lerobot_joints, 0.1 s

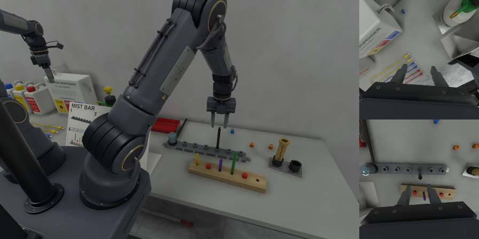R joints 18 31 -7 92 -20 50 -18, 463 -401 187, 0 -1 -100, 12 -99 1, 41. L joints 21 17 -2 82 -18 74 -59, 438 442 337, 0 -1 -100, -64 -77 1, 63. Torso joints 567. Base. Camera -203 -443 613, 81 27 -52, 30 -95 -3
{"right_j1.pos": 18.1, "right_j2.pos": 31.2, "right_j3.pos": -6.6, "right_j4.pos": 92.5, "right_j5.pos": -19.9, "right_j6.pos": 49.6, "right_j7.pos": -18.1, "right_grip.pos": 37, "left_j1.pos": 21.3, "left_j2.pos": 17.2, "left_j3.pos": -1.8, "left_j4.pos": 81.9, "left_j5.pos": -18.4, "left_j6.pos": 73.8, "left_j7.pos": -58.9, "left_grip.pos": 57, "t1.pos": 567.0, "forward.pos": 0.0, "left.pos": 0.0, "turn_left.pos": 0.0}

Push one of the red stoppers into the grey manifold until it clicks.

{"right_j1.pos": 20.4, "right_j2.pos": 28.4, "right_j3.pos": -5.9, "right_j4.pos": 101.5, "right_j5.pos": -22.7, "right_j6.pos": 43.4, "right_j7.pos": -25.3, "right_grip.pos": 38, "left_j1.pos": 21.3, "left_j2.pos": 17.3, "left_j3.pos": -1.8, "left_j4.pos": 81.8, "left_j5.pos": -18.4, "left_j6.pos": 73.9, "left_j7.pos": -58.9, "left_grip.pos": 57, "t1.pos": 566.9, "forward.pos": -0.2, "left.pos": -0.1, "turn_left.pos": 0.0}
